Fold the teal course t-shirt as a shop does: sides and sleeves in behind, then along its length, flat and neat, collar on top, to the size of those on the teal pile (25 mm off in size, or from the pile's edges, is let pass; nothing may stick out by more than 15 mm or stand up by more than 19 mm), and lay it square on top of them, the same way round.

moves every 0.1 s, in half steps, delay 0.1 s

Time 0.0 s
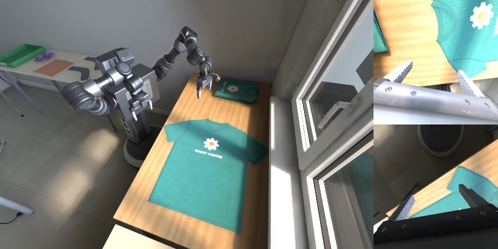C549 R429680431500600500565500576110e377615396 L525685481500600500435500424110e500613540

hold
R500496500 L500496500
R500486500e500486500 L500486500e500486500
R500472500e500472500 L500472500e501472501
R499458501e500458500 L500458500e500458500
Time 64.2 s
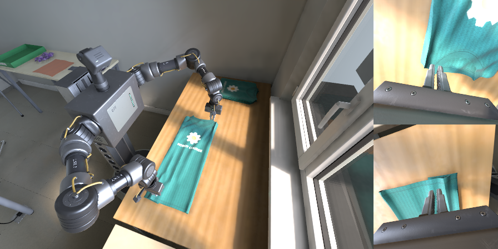C549 R450726328500600500406500535007e417630285 L540726458499600500406499535007e507633504

R480536514500500500503 L518536487501500499503
R483536512500500500503 L520536488499500499503e505520477
R483532509 L521532490499500499496
R482528507500500500497 L520528494
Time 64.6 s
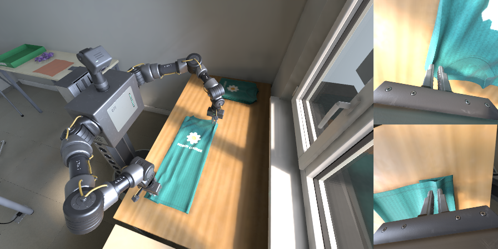C549 R446734330500600500406500535010e419636285 L544734455500600500406500535010e509638498

R486524506 L517522494
R489520503 L513518496
R496514501 L508512497
R497508500 L504508499
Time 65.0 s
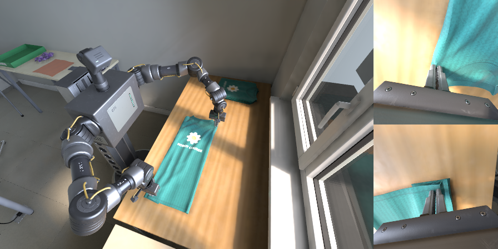C549 R443739332500600500406500535005e419640285 L548739454500600500406500535003e509642494

R497504500 L503504500
R497504500
hold
L500502500
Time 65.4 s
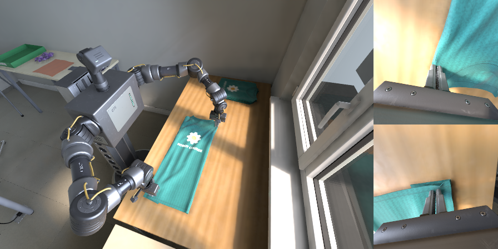C549 R443740332500600500406500535005e419641285 L548740454500600500406500535003e510643493

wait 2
R501498501 L499496499
R504490501 L497490497
R506480503e501478501 L491480494
R507472504e504474507 L490472493
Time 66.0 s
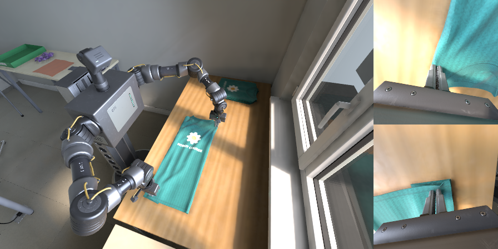C549 R443739332500600500406500535005e419640285 L548739454500600500406500535003e509642494

R509468506e503472506 L489466492
R509470506e501476504 L487468493
R511468505e500474503 L489468492
R510470507e501476504 L489468492
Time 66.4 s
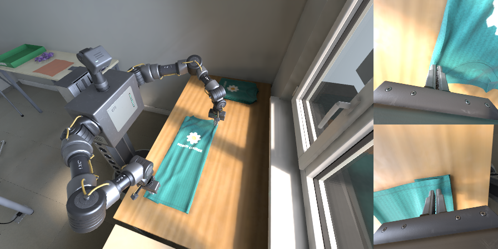C549 R445733333500600500406500535005e420635286 L546733452500600500406500535003e509638495

R509476506e503480506 L489474495
R504482504 L493482496
L497492497
L499498499
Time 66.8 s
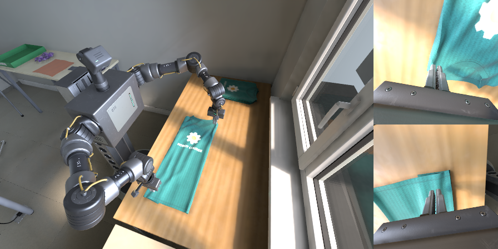C549 R446728334500600500406500535005e420631287 L544728451500600500406500535003e508634495

hold
hold
hold
R506500497
R515500493
